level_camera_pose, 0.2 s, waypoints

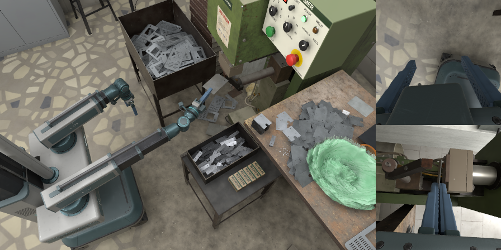R 67 1115 840, 59 -5 81, -4 -100 -4, 1. L -415 1365 900, 0 100 0, 66 0 -75, 80. Camera 2008, -4 87 49, 100 5 0
R517779460559495581496400496001 L396841475500600500566500425080

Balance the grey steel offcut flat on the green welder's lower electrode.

R517779461559495581496400496000
